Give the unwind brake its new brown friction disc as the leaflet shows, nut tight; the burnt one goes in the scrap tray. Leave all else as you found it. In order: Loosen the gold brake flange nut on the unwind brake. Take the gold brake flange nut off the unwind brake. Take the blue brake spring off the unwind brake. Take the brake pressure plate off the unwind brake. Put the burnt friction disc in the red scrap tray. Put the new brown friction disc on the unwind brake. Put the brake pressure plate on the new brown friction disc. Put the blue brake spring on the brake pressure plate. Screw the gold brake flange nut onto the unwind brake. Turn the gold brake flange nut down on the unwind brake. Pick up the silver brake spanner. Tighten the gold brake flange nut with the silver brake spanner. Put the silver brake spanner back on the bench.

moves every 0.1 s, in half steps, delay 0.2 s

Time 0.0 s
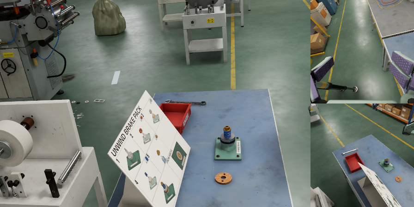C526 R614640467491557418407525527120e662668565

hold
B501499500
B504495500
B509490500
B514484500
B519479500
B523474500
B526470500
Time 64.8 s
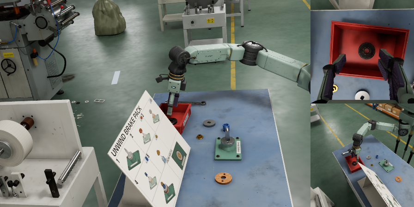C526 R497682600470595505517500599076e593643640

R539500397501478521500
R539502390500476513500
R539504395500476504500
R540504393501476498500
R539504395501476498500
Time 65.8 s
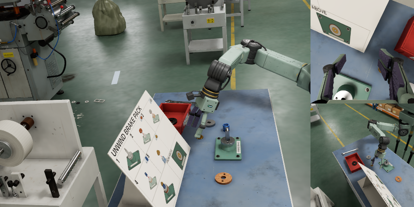C526 R518683548457590492478498597076e585640631

R542504394502476487500e450500434
R540504397505478480500
R542506398507480477500
R539512405508482479500
R534518416507486481500
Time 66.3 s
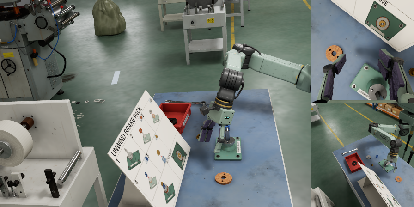C526 R529683520469594487457499590076e572638612

R525526439504490487500
R515528465503494493500
R506518487502496496500
R502506496
hold
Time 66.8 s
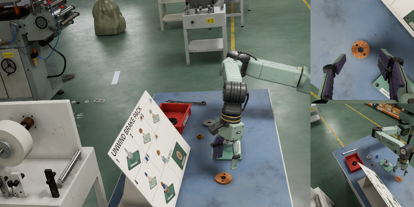C526 R536689504482598490449500586076e566639598

hold
R486508493503500493500
R476520486510500485500
R482538487513500477500
R494550495514500476500
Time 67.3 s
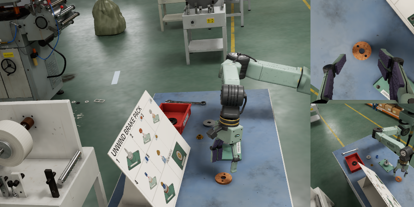C526 R534691503488599492448500586075e565641594

R502548501510500483500
R502536501
R500520500
hold
hold
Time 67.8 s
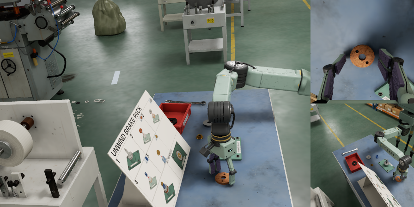C526 R533701502500600500448500586076e563646587

R500498500500500500474
hold
R500500500
hold
hold
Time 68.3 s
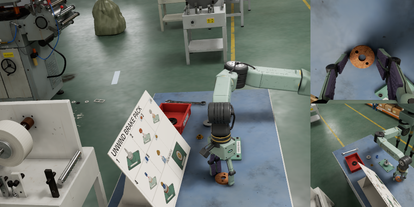C526 R533701502500600500448500586060e563646587

hold
hold
hold
R500500500500500500490
hold
hold
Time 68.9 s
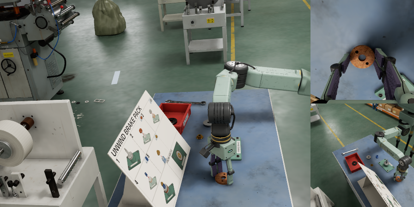C526 R533701502500600500448500586056e562646587

hold
hold
R500480500
R501460503
R506440520498498504500
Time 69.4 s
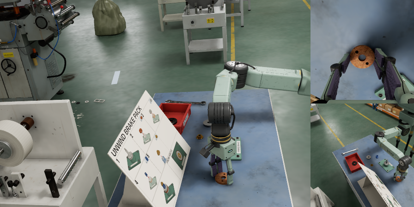C526 R533700502500600500448500586056e563645587

R511436541497496507500
R518436564495494511500e526476575
R523444577495492511500
R525450587497490510500
R527454593500490504500
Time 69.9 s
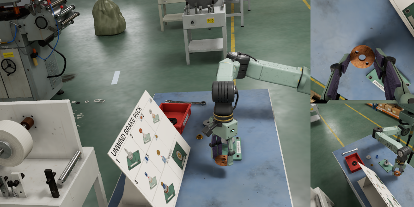C526 R537685514492600496445499583056e568638601

R528456593504490495500
R528458593508490488500
R526468588509492486500
R525480578506494487500
R517500557504494491500
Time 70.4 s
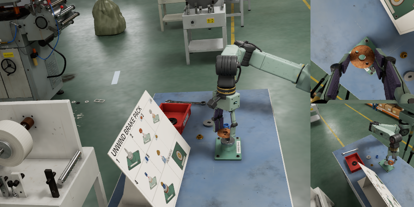C526 R543674538495600498438499578056e578635620

R510516534e517504524
R505516513502498496500e508500511
R501506503e504494502
Re500498500
hold
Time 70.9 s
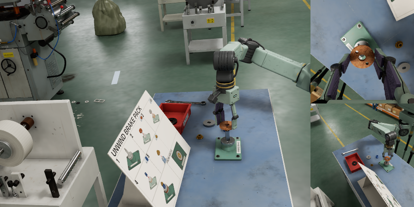C526 R546675546500600500435500576056e582635626

hold
R500504500
R498508499
R498512499
R500512500
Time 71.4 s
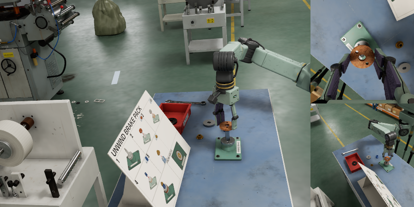C526 R546676546500600500436500576056e582635626

R500510500
R500510500
R500512500
R500512500
R500510500
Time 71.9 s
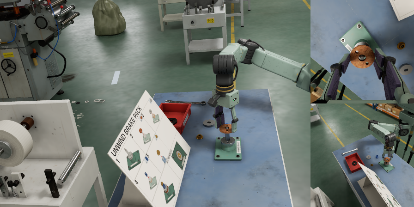C526 R546679546500600500435500576056e582637626

R500510500
R500510500
R500510500
R500512500
R500512500
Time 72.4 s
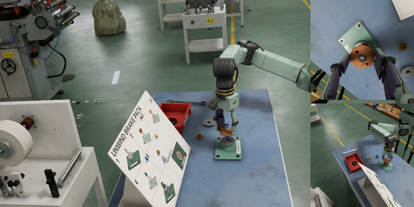C526 R546682546500600500435500576056e582638627

R500512500
R500510500
R500510500
R500510500
R500512500
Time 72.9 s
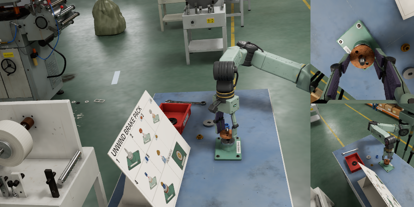C526 R546685546500600500435500576056e582639627

R500512500
R500510500
R500510500
R500510500
R500512500
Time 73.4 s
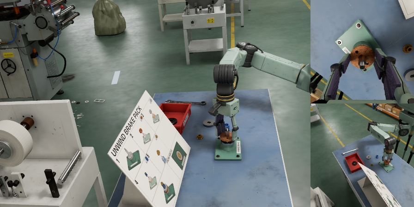C526 R546688546500600500435500576056e582641627

R500512500
R500510500
R500506500
hold
hold
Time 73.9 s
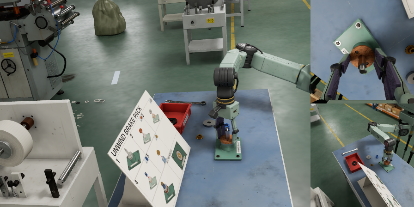C526 R546690546500600500435500576056e581642628

R500502500500500500514
hold
hold
hold
hold
hold
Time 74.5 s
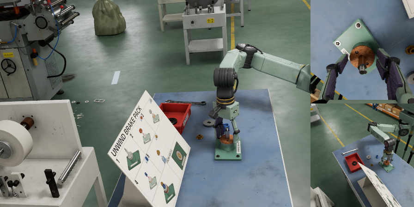C526 R546690546500600500436500576070e581642628

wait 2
R500480500
R500458500
R500436500
R500434504499502502503
R496444527499512506500
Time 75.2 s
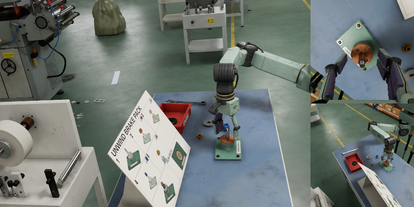C526 R546683546500600500436500576070e582638627

R491462551498522513500
R488486567498528517500
R488506572498532519500
R489516568498532519500e553516552
R490518566496534518500
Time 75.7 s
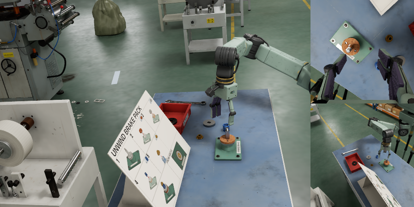C526 R543675558488599499452495587073e592634636

R489518564496534513500
R489518564497534512500
R490520566497536505500
R491522569496538500500
R490524571495538497500
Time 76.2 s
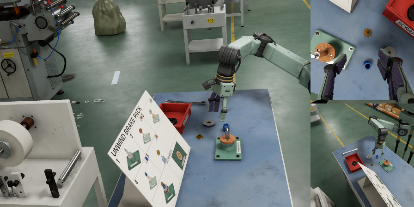C526 R540680575477597502481494598073e605638647

R490526571495536497500
R490532573495536496500
R491536569495534496500
R493538552496526498500
R497532530499516502500
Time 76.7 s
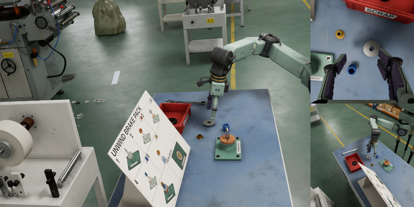C526 R538688594481598503515499599073e614643653

R499520511
R501508503500502500500
hold
hold
R492510503498500490500
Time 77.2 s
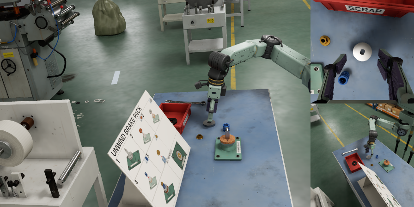C526 R537692598481598504522500598073e616645655

R485520504496500480500
R485530504494500475500
R490534502494500475500
R497530501497500483500
R500524500
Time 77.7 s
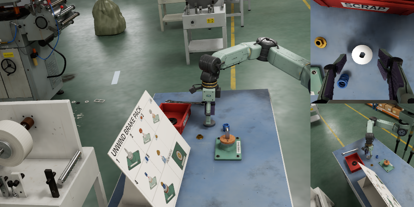C526 R535698599497600501522500598073e609647652

R502514501
R500504500
hold
R500500500500500500472
hold
R500500500
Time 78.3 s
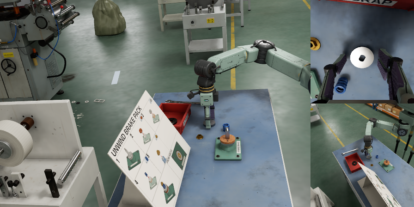C526 R535701599500600500522500598073e607649651

hold
hold
hold
hold
hold
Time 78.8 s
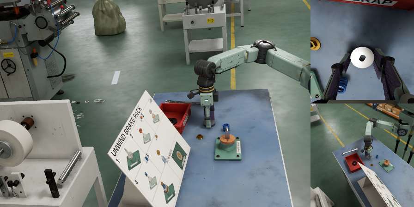C526 R535701599500600500522500598053e607649651

hold
hold
R500482500
R499462497e499488497
R502442481500494504500
R507436461502488510500
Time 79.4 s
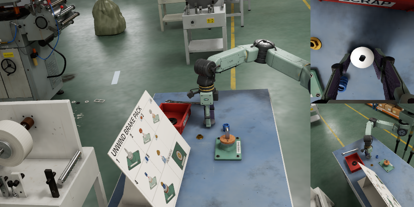C526 R534698599500600500522500598053e607647651

R512442439504484515500
R513450422504480520500
R515456414502478519500
R517458408501474516500
R519460405499474506500
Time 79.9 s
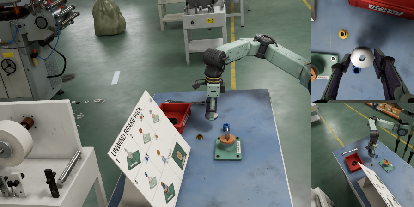C526 R538682580484599501505499600053e605639648

R519462405500474496500
R519464405501474485500
R519468409501476480500e433482437
R517474413501478480500
R517486424501484485500
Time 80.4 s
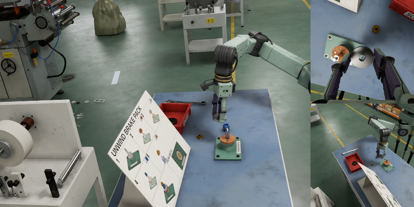C526 R544673556493600499482500598053e592633635

R512504448501490489500
R508518470501494494500
R503516490
hold
hold
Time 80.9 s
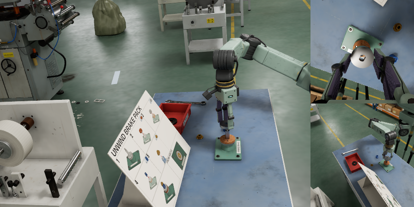C526 R546675546500600500475500597053e584632626

hold
R500502500
R498506499
R498510499
R500510500
R500510500
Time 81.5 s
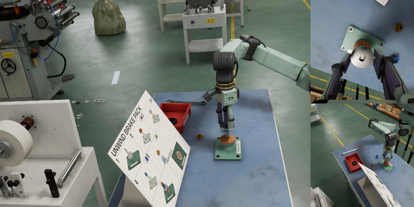C526 R546676546500600500475500597053e584633626

R499510502
R499512502
R500510500
R500510500
R500510500
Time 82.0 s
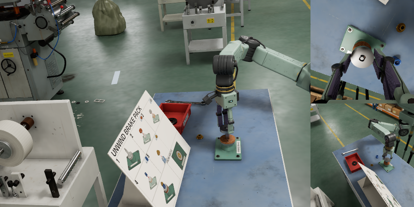C526 R546679546500600500475500597053e584634627

R500512500
R500510500
R500510500
R500510500
R500510500
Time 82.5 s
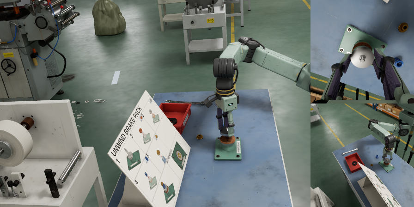C526 R546682546500600500475500597053e583635627

R500510500
R500510500
R500510500
R500512500
R500512500
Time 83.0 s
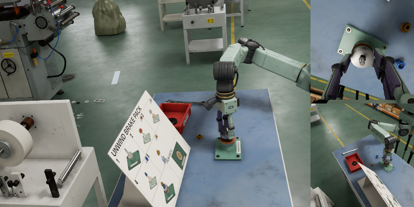C526 R546685546500600500475500597053e583636627

R500510500
R500510500
hold
R500502500
hold
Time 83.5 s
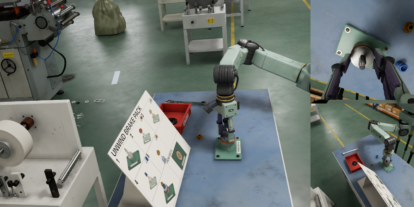C526 R546688546500600500475500597053e583638628

hold
R500502500500500500513
hold
hold
hold
hold
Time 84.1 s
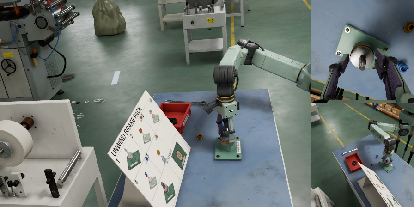C526 R546688546500600500475500597067e583638628

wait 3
R500480500
R500460500
R501440503
R503436508501502503480
R505452536501508512500e530482525
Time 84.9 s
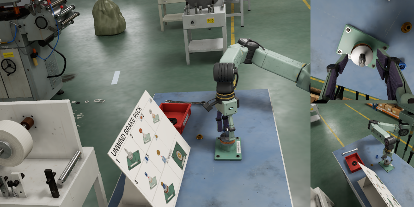C526 R546683546500600500475500597066e584634627

R511482565500516518500
R513506584499520524500
R516520583500522527500
R515528580500524529500
R515532580498524528500
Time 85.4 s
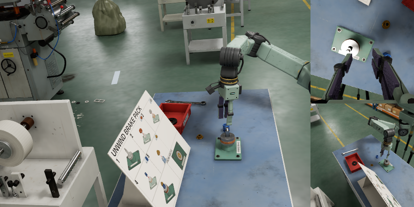C526 R548676559485599501486497599046e598633640

R512538577496520527500
R511542570498518523500
R508540548497514516500
R507534528497508510500
R502520510500504504500
